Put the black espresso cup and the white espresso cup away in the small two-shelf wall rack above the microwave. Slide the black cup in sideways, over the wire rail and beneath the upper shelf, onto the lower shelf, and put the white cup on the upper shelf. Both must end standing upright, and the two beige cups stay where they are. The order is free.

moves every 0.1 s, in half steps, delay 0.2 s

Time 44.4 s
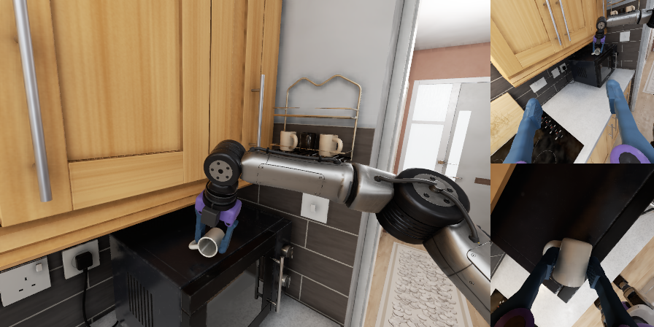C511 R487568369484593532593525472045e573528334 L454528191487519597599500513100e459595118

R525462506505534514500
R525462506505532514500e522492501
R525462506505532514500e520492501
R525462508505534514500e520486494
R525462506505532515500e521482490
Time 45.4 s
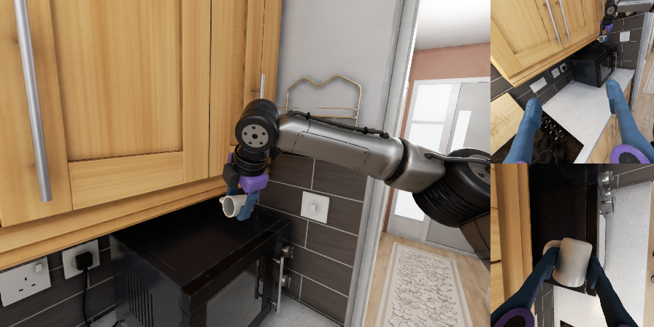C511 R502545372485585551546552428045e586519331 L454528191487519597599500513100e459595118

R527462508506532518500
R529464509506532518500
R527462506507530516500
R525462506508530516500
R525462506508532518500
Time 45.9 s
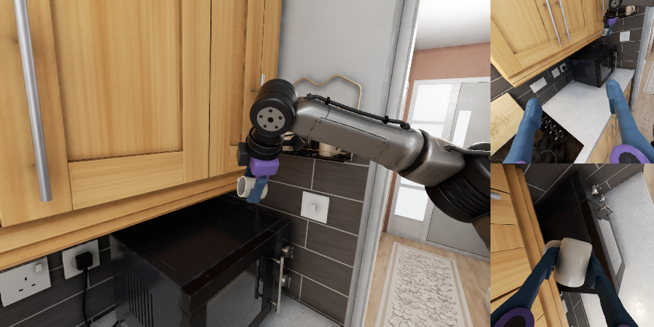C511 R509536374489579560516561422045e590517330 L454528191487519597599500513100e459595118

R527464506508530518500
R527464506508530518500
R525464506508530518500e510486484
R525464506510530519500e508484483
R525464506510528519500
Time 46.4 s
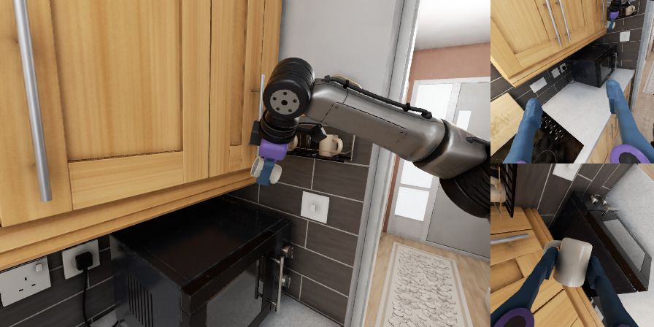C511 R517525376494573569478566428045e594513327 L454528191487519597599500514100e459595118

R525464506510528519500e504500499
R525464508510528521500e503502503
R527464508511528521500
R527462506511528521500
R525464506512528519500
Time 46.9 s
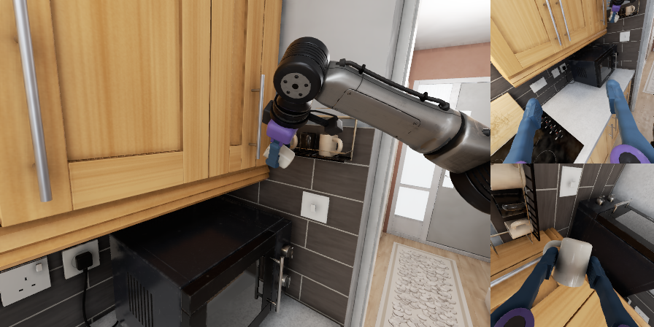C511 R524514378501565576448565445044e596512326 L454528191487519597599500513100e459595118

R525464506512528519500
R525464506513526522500
R527462506513526522500
R529462507513526522500
R527462506513526522500
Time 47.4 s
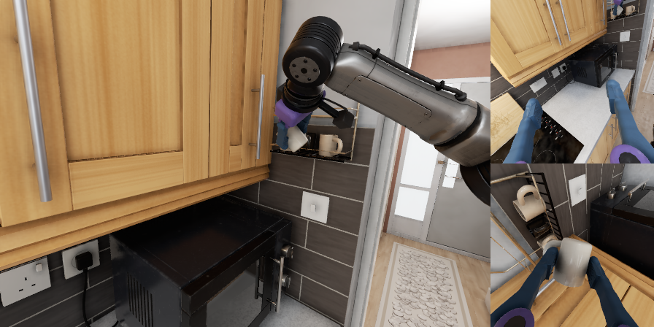C511 R531504379509557582424557469044e597510323 L454528191487519597599500513100e459595118

R527462506515526522500e502490484
R525464506515524522500e502488484
R526462504515524522500
R527462506516524520500
R527462508518524521500e498502501
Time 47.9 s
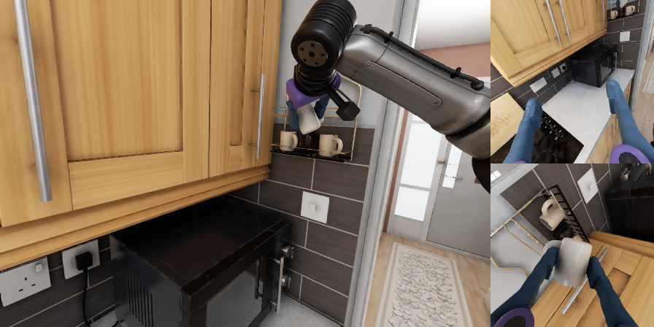C511 R539494381518548586409540497044e597507320 L454527191487519597599500514100e459595118

R529462507519524523500e497504503
R529464509519522523500
R529462507520522521500
R529462507520522521500
R529464507520520521500
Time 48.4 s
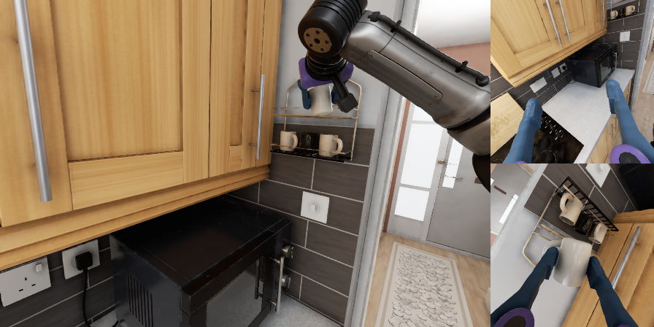C511 R547483383528538588404518523044e596507319 L454528191487519597599500514100e459595118

R525468508518518519500
R521472507515514516500
R512484503508508508500
R504494499503502503500
hold
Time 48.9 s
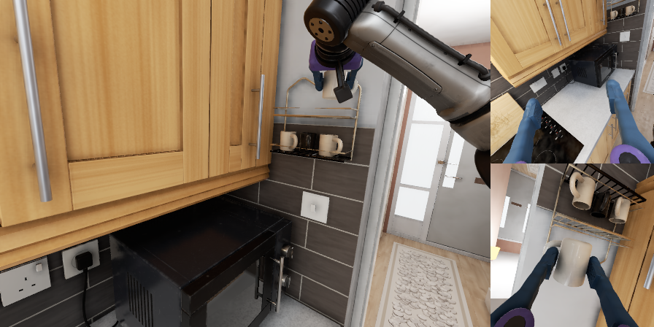C511 R553476385536531588408499538045e595506318 L454528191487519597599500514100e459595118

R500500500500500500500
R499500504
R500502525
R501504549
R501508574502500499500e475524529
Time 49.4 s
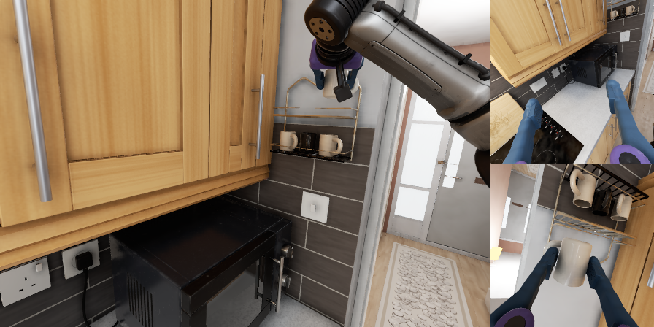C511 R553475386536530588408498538045e595506318 L454528191487519597599500514100e459595118

R501510584e468528532
R503514583
R502514570502500499500
R499520547
R498528524502498499500
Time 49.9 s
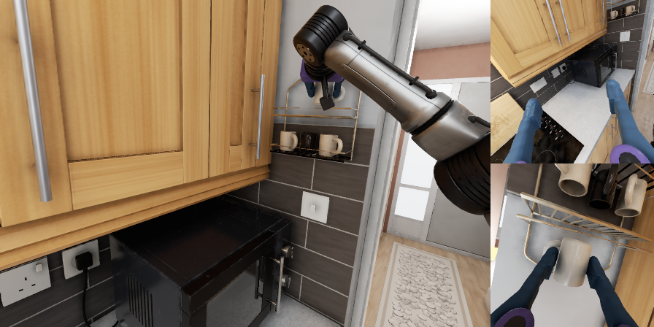C511 R554479408536530588408499539045e586513325 L454528191487519597599500514100e459595118

R502530511
R503524503
R500512498
R499504498
hold
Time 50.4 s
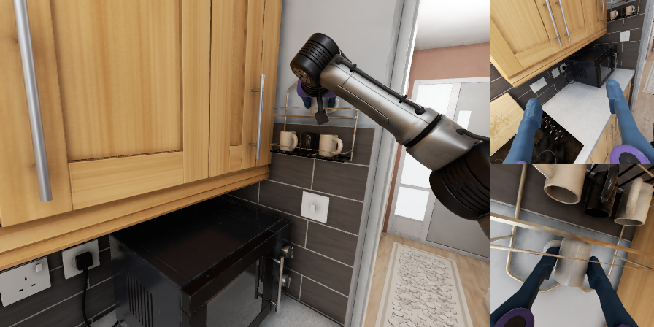C511 R554485412536528589407499538044e590515329 L454527191487519597599500513100e459595118

hold
R500504502498500500513
hold
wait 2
R500500500
hold
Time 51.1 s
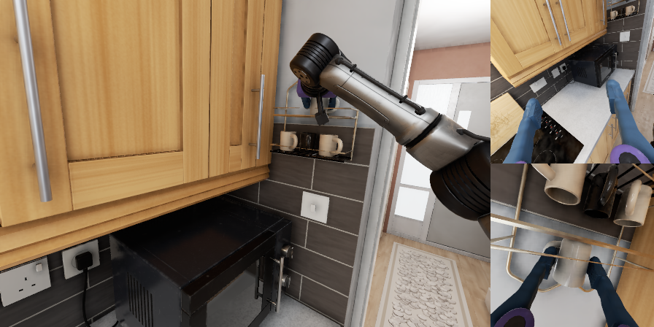C511 R554486412536529589407499538058e590515329 L454528191487519597599500513100e459595118

R499498496
R492492482
R485484466
R481478450
R480476438500498500509e504478476
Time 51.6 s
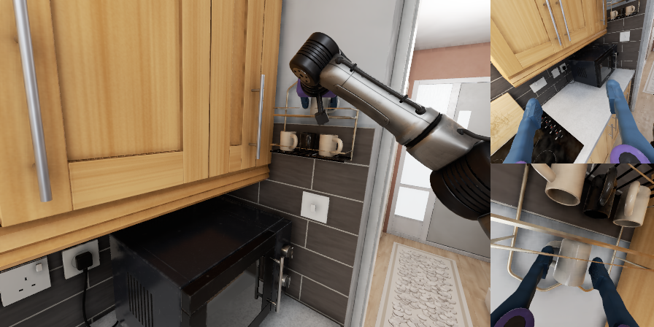C511 R553484409536529589407499538058e590514327 L454527191487519597599500514100e459595118

R487478423500490500500e534476479
R500484414500484502512e557482487
R509490426500484502500e556490490
R509494445500486500500
R502498472498492500500
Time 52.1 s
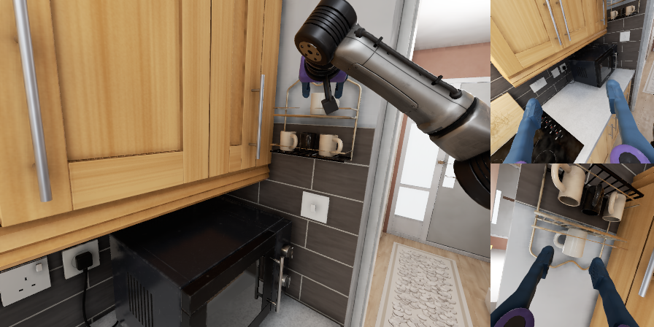C511 R550479389528528592404499529058e599509323 L454528191487519597599500513100e459595118

hold
hold
hold
hold
hold
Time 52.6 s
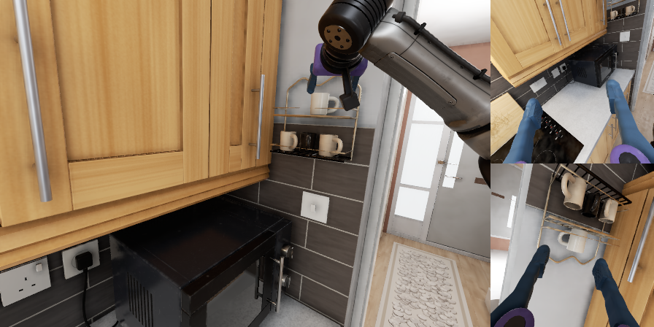C511 R551478384523529593403499525070e602509323 L454528191487519597599500513100e459595118

hold
hold
hold
hold
hold
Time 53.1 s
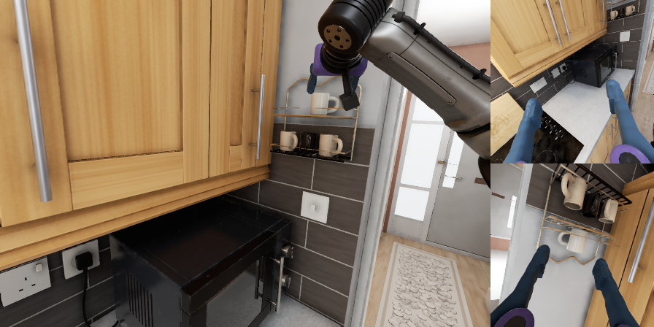C511 R551478384524529593403499525070e602509323 L454528191487519597599500513100e459595118

hold
hold
hold
hold
hold
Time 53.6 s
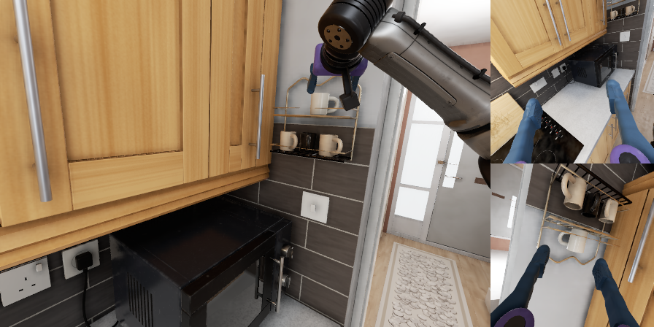C511 R551478384524529593403499525070e602509323 L454528191487519597599500513100e459595118

done
